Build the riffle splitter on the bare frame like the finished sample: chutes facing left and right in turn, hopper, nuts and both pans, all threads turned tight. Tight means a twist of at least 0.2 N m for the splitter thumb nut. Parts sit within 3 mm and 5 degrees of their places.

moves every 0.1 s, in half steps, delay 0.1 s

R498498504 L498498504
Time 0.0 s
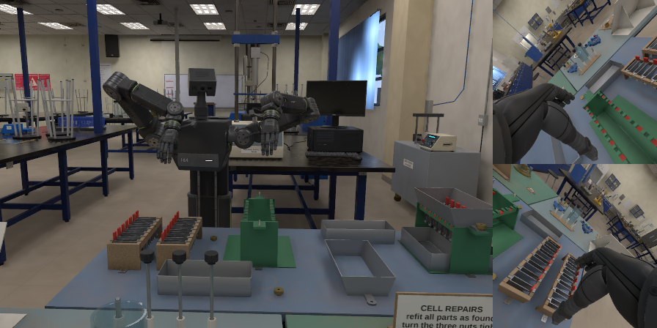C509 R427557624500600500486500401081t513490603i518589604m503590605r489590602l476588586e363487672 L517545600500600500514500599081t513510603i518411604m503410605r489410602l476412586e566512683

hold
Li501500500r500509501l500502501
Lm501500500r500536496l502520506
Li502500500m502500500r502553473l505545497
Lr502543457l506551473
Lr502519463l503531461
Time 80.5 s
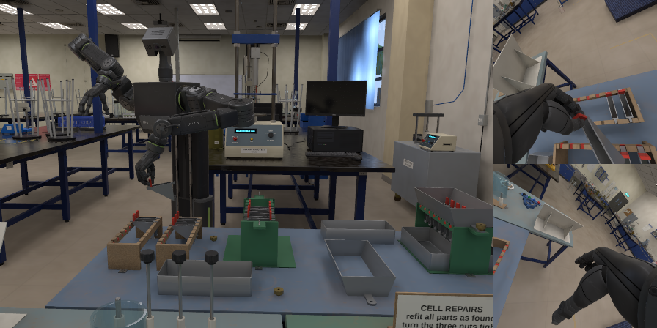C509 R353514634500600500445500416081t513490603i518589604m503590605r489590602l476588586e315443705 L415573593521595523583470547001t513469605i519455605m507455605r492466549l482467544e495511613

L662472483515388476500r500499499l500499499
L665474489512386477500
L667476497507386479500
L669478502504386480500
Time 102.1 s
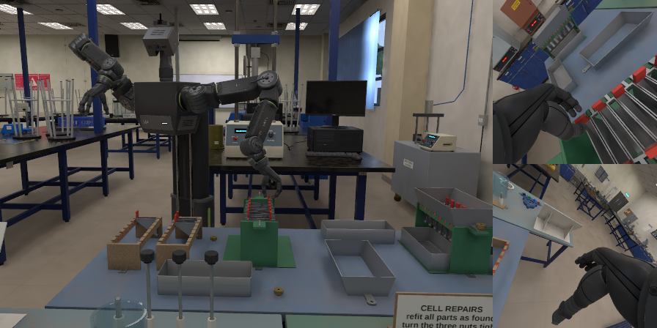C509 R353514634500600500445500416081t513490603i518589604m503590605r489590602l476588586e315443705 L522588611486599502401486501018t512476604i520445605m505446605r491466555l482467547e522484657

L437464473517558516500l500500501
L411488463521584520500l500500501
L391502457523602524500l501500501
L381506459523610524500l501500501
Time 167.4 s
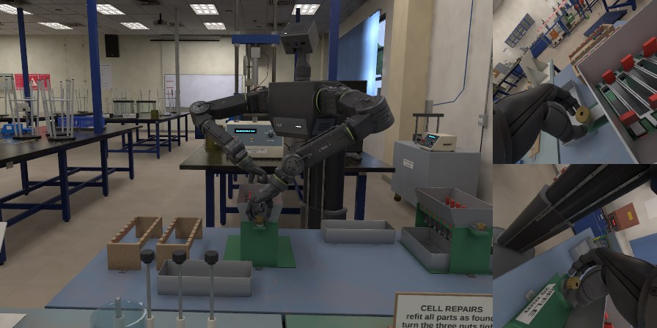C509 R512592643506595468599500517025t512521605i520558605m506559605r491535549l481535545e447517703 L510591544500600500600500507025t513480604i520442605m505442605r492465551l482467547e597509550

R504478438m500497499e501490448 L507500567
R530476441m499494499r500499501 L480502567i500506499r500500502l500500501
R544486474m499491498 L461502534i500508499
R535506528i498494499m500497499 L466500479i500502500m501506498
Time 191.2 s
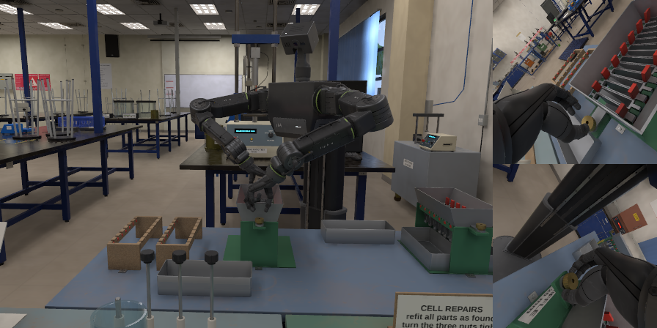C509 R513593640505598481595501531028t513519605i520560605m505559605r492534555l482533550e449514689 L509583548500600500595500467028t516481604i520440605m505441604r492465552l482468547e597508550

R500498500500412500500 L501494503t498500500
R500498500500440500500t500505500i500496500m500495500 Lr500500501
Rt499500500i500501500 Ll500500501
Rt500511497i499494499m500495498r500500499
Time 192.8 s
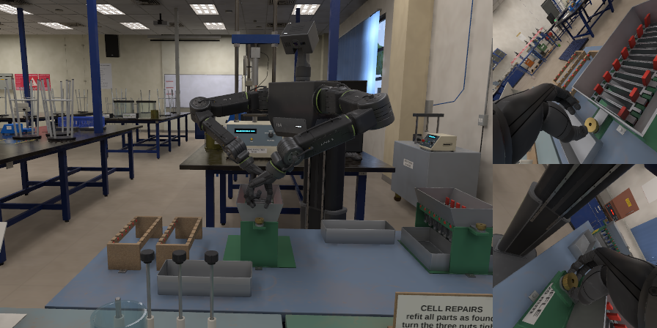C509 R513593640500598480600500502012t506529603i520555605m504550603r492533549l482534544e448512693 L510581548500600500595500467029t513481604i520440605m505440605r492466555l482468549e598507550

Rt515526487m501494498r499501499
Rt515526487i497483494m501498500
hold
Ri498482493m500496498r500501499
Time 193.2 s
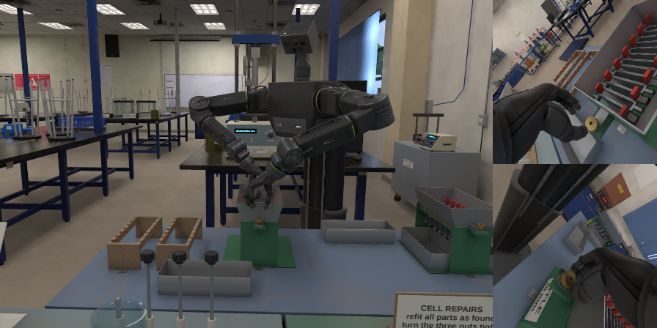C509 R513593639499598480600500492009t508530603i520556605m505547602r492534548l482535543e447511694 L509581547500600500594500467029t513481604i520440605m505440605r492466555l482468549e598507550

hold
L501496507
Rt516526486i496482493m500497498r500501500 L501494510
hold
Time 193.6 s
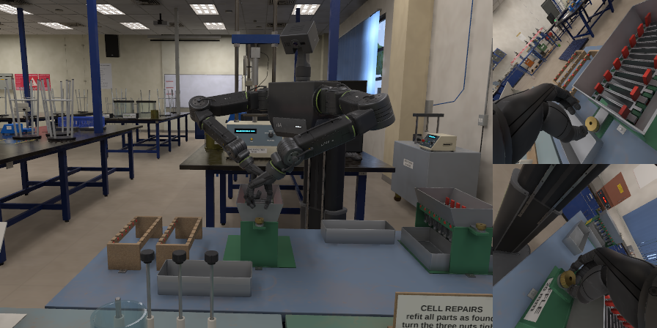C509 R513593639499598479600500492009t509530603i521555605m505546602r492535547l482535543e447511694 L509581547500600500594500467029t513481604i520440605m505440605r492466555l482468549e598507550

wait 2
Rt513522490i498485494m500498499
Rt506509498i499494499m500499500
Rt500499500i500501500m500501500
Rm500501500
Rt501499500i500502500m500502500
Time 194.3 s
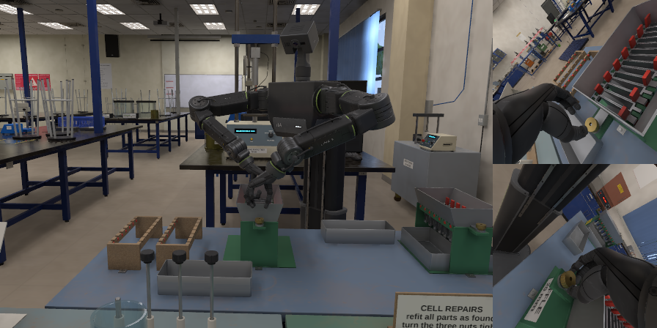C509 R513593639499598480600500492011t507528603i520557605m505547603r492536547l482535543e447511694 L509581548500600500594500467029t513481604i520440605m505440605r492466555l482468549e598507550

Rt502499500i500502500m500502500
Rt503495500i500505500m500505500r500500501l500500501
Rt506493500i500504500m501508500l500500502
Rt508493501i500501500m501509501r500498505l500499502
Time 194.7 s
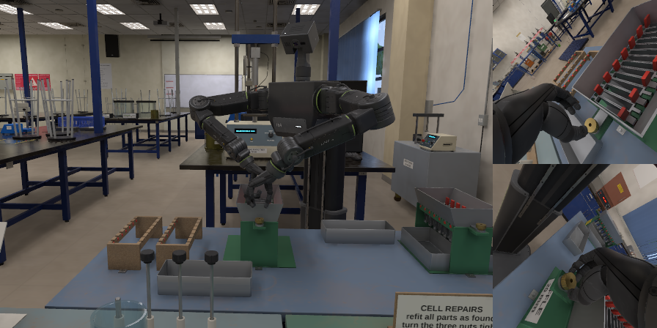C509 R513592640498598480600500492019t506524603i520560605m505552604r492536547l482535543e447511695 L509581548500600500594500467029t513481604i520440605m505440605r492466555l482468549e598507550

Rt506496501i500498500m501505501r500499503l500498505
Rt502499501l500499503
Rt500501500m500500501r500500502
R501500503500498500500l500500501
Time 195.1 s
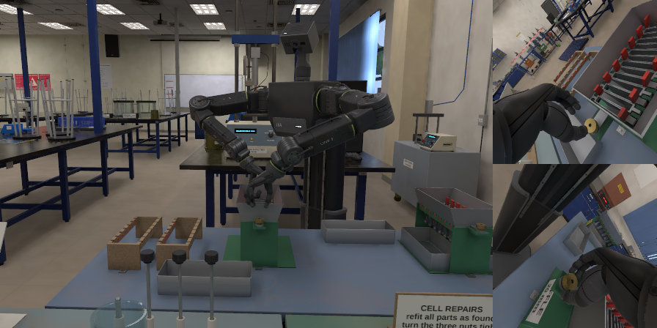C509 R513592640498598480600500492030t513518604i520560605m506560604r492535551l482533547e447511695 L509581548500600500594500467029t513481604i520440605m505440605r492466555l482468549e598507550

R501500503500486500500l501499502
R501500503500468500500r500500502
R499500502500436500500
R497500501500408500500r500500502l500500501
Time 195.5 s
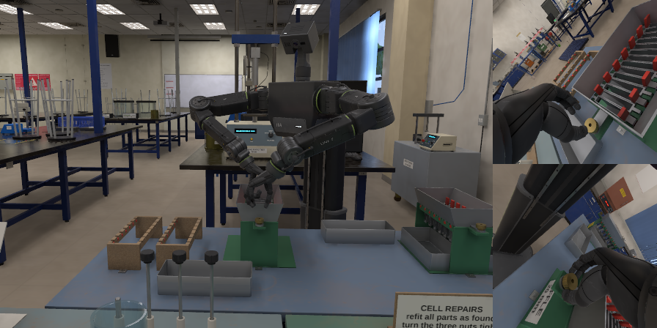C509 R513593640500598480600500499028t513519604i520560605m506560605r492534553l482532549e448511694 L509581548500600500594500467029t513481604i520440605m505440605r492466555l482468549e598507550

R500498500500388500500
R500496500500384500500t500501500i500498500m500498500e529514416
R500496500500400500500t500504500i500496500m500495500
R500498500500426500500i500495500m500495500
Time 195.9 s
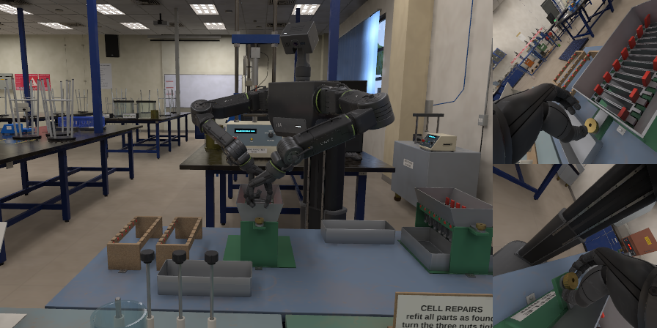C509 R513593640511598483584500554028t513519604i520559605m506560605r492534555l482532550e451515684 L509581548500600500594500467029t513481604i520440605m505440605r492466555l482468549e598507550

R499500502500456500500t499504500i499500500m500495500
Rt499503501i499500500m500499500 L500498504
Rt500503499i500496499m500498499
R498500504499502502500t501514496i499489498m499492497r500500498l500501499
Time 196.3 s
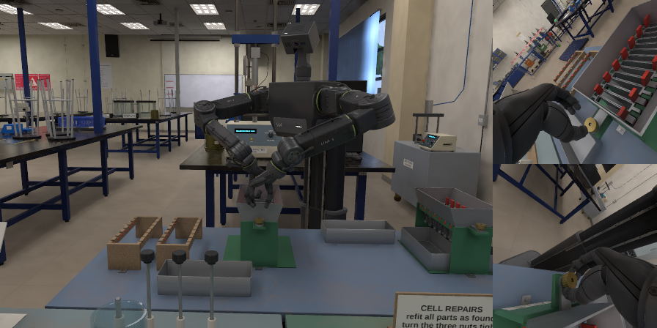C509 R513593640516598488561500579022t513523605i519559606m505555606r492534555l482532550e454516677 L510581548500600500594500467029t513481604i520440605m505440605r492466555l482468549e598507550

R500500504499524502500t503524490i499484495m499487494l501500498e492494514
R500498504500552500500t503529487i498482494m499485493r500500498l501500498
R500498504500574500500r500500498l501500498
R502498505500584500500t504529487i497482494m500486494r500500498l501500498e476496566
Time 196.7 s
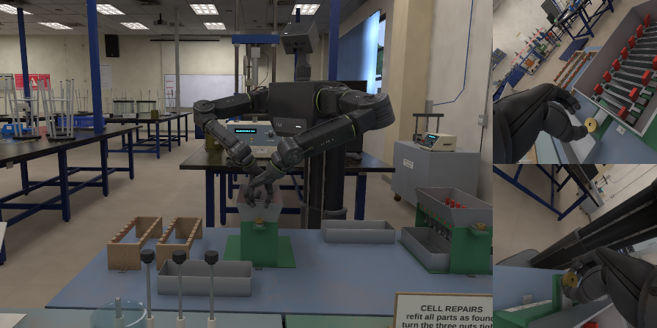C509 R513593640514598486569500572017t512525604i520557605m504553604r492534553l483532548e453515679 L510581548500600500594500467029t513481604i520440605m505440605r492466555l482468549e598507550

R502498505498586499500r500500498
R504498502498586499500t509528487r500500498l500500498e481484556
R503498499498586499500t512529487i497485495m500485493r500500498l500500498
R501498498500582500500t515529487r500500498
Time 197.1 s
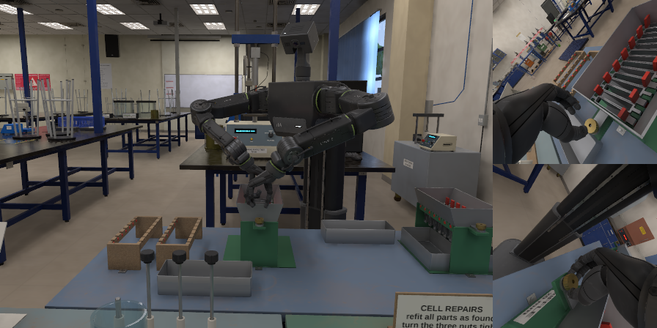C509 R513593641506598481595500531015t504526603i520553605m505553605r492534551l483533546e449514690 L509581548500600500594500467029t513481604i520440605m505440605r492466555l482468549e598507550

R500496500498560499500
R500496504498534499500t516527487i497483494m500489495r500501498l500501499
Rt515525488i497482493m500492496
hold
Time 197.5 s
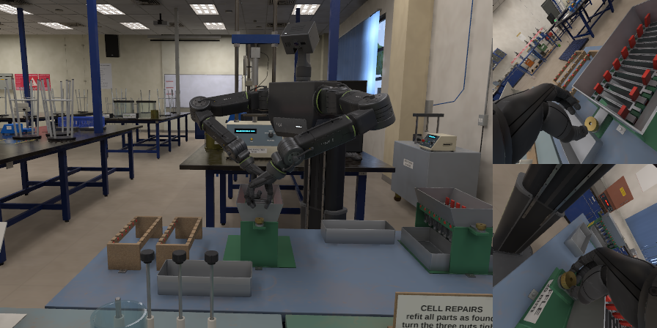C509 R513593639499598480600500494009t507530602i520555605m505547603r492534549l483533544e448511694 L510581547500600500595500467029t513481604i520440605m505440605r492466555l482468549e598507550

hold
Rt516525488m500493497r499501499l500501499
Rt510515495i498489497m500496499
Rt501502500i500499500m500499500r500499500l500500501
Rt500499500i500501500m500501500r501499501l500499501
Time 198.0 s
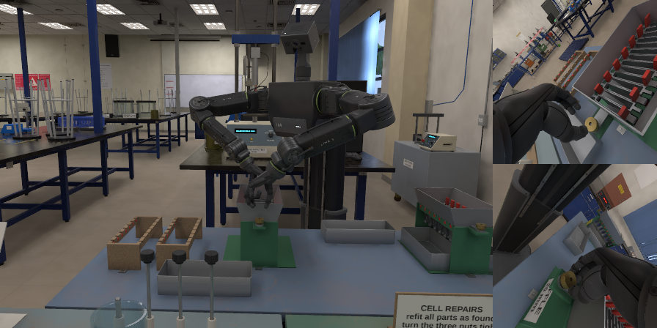C509 R513593639499598480600500493009t507529603i520555605m505548603r491536547l482534543e447511694 L510581548500600500595500467029t513481604i520440605m505440605r492466555l482468549e598507550

Rt501499500i500501500m500501499
Rt502499500i500502500m500501499
Rt502498500i500502500m500501499
Rt505493501i500505500m500507500r500500502l500500501
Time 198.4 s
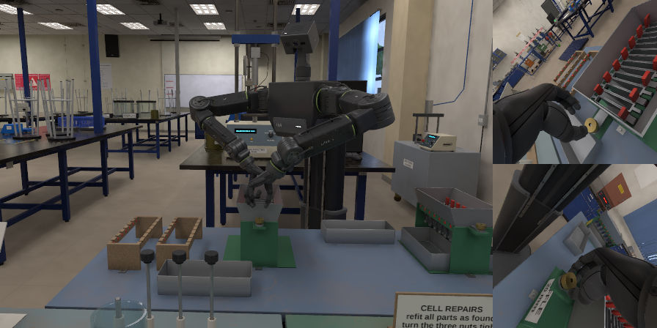C509 R513593640498598480600500492015t504526603i520557606m505551604r492535548l482533544e447511695 L509581548500600500594500467029t513481604i520440605m505440605r492466555l482468549e598507550

Rt507492501i500504500m501509501l501499502
Rt509492501i500501500m501508501r499499505l500499504
Rt505497501m501503501
Rt501500501i500498500r499500504l500500502
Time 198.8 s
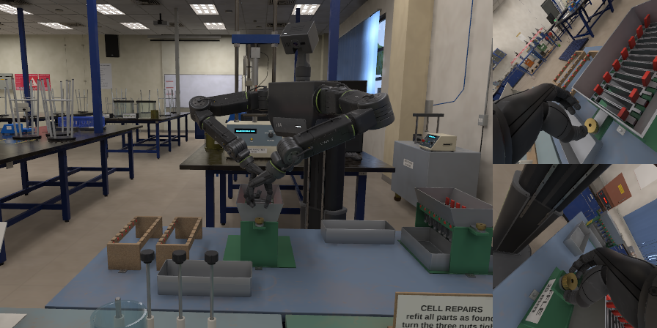C509 R513593640498598480600500492029t511518604i520561606m505560605r492534551l482533546e447511695 L509581548500600500594500467029t513481604i520440605m505440605r492466555l482468549e598507550

Rt499502500r500500502l501500501
R501500503500494500500l501500501
R501500503500478500500r500500501l500500501
R501500503500454500500
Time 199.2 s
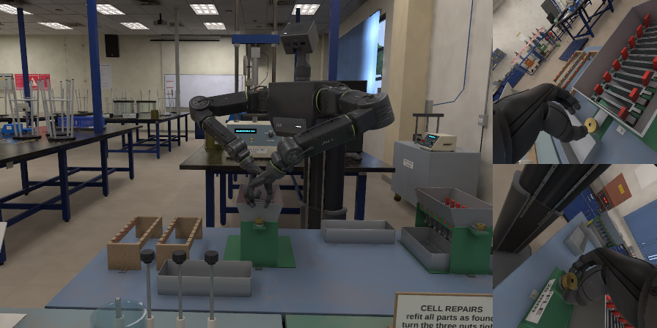C509 R513593640498598480600500493028t513519604i520559606m506560605r492534555l482532549e447511695 L509581548500600500594500467029t513481604i520440605m505440605r492466555l482468549e598507550

R499498502500422500500l500500501
R499498502500398500500e519514435
R499498502500384500500
R498498499500390500500t500504500i500494499m500495500
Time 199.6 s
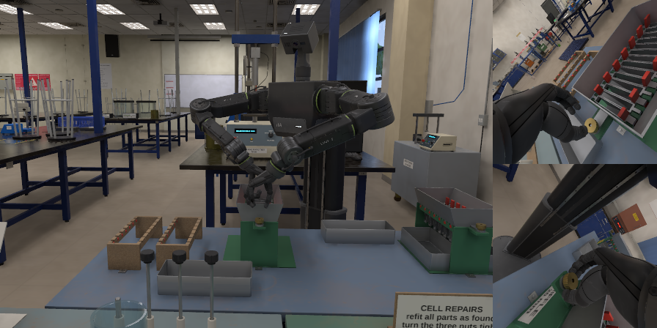C509 R513593640506598481595501531028t512519604i520559606m506560605r492534555l482532550e449514689 L509581548500600500595500467029t513481604i520440605m505440605r492466555l482468549e598507550

R500498500500412500500
R500498500502440501500t500504500i500499500m500495500
Rt500504500m500495500
Rt500499500i499498500m500499500
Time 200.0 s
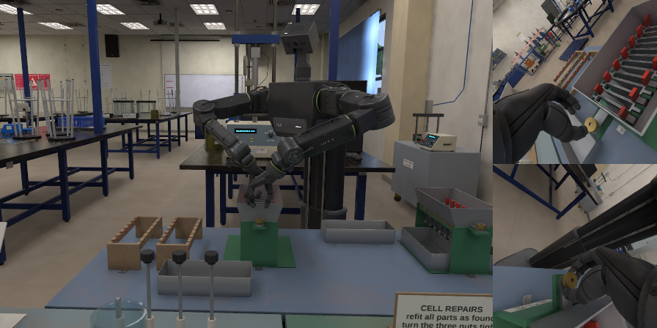C509 R513593640515598487565500576022t513523604i520558606m506556605r492534555l482532550e453515678 L510581548500600500595500467029t513481604i520440605m505440605r492466555l482468549e598507550

R498500504500496500500t501510497i499491498m499495498r500500499l500501499
R498500504500512500500t502522492i498485496m499489495r500500497l500500498e496496507
R500500504500538500500t503530487i498481494m499485493l501500498
R499500506499564502500l501500498
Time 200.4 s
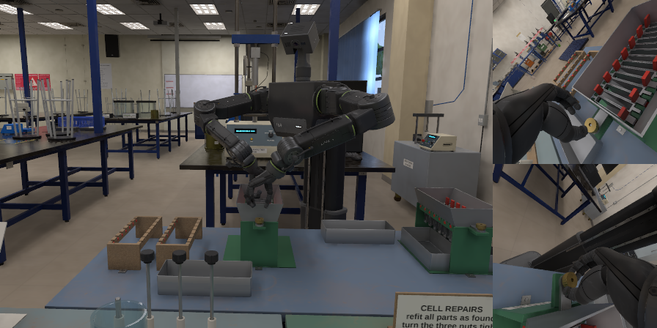C509 R513593640516598488561500579019t513525604i520558606m505554605r492534554l482533549e454515676 L510581548500600500594500467029t513481604i520440605m505440605r492466555l482468549e598507550

R499500506499580502500t504529487i498481493m500486493r500500498l501501498e475496564
R502498505498584499500i497481493r500500498
R503498504498586499500t508529487i496483494r500500498l500500498e479488559
R501498503498586499500
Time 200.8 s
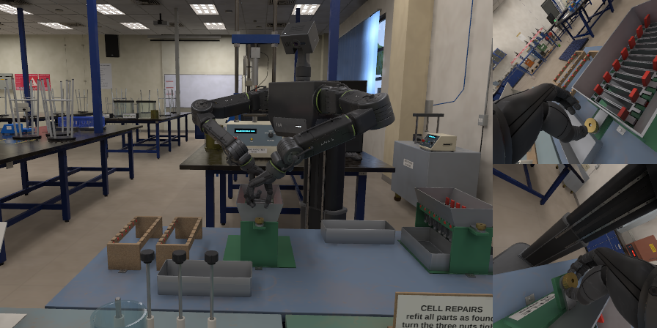C509 R513593640509598483587500549016t507526603i522554605m506553605r492534552l483533546e450514685 L510581548500600500594500467029t513481604i520440605m505440605r492466555l482468549e598507550

R500498500498588499500t513530486i497486495m498485493r500500498l500500498
R500498500498574499500
R501496498498548499500t518529487i497486495m498483493r500501498
R499496502498524499500
